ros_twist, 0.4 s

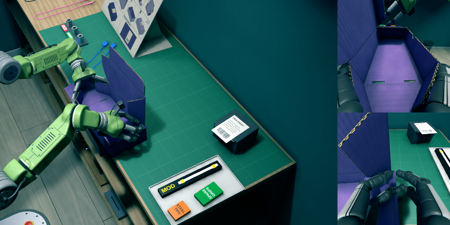R 606 -104 890, 77 -1 -64, 1 -100 2, 5, tips 18 -8 146, 18 12 147, -18 20 147, -18 9 137. L 558 140 835, 1 -94 -35, -100 -1 0, 126, tips 18 86 139, 18 -87 138, -18 -80 142, -18 83 140. Base. Camera 204 -1008 2033, 35 58 -73, 86 -51 0

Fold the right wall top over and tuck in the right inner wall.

right_twist: {linear: {x: -0.003, y: -0.002, z: 0.006}, angular: {x: 0.46, y: 0.17, z: 0.08}}
right_gripper: {position: 0.038}
right_thumb: {thumb_x: 0.000, thumb_y: -0.062, thumb_z: -0.002}
right_index: {index_x: 0.000, index_y: 0.032, index_z: 0.000}
right_middle: {middle_x: 0.000, middle_y: 0.015, middle_z: 0.001}
right_ring: {ring_x: 0.000, ring_y: -0.102, ring_z: 0.001}
left_twist: {linear: {x: -0.003, y: 0.000, z: 0.002}, angular: {x: -0.08, y: 0.00, z: 0.06}}
left_gripper: {position: 0.126}
left_thumb: {thumb_x: -0.001, thumb_y: 0.009, thumb_z: -0.007}
left_index: {index_x: 0.000, index_y: -0.020, index_z: -0.013}
left_middle: {middle_x: 0.000, middle_y: -0.004, middle_z: -0.004}
left_ring: {ring_x: 0.000, ring_y: 0.016, ring_z: -0.009}
cmd_vel: {linear: {x: 0.000, y: 0.000}, angular: {z: 0.000}}
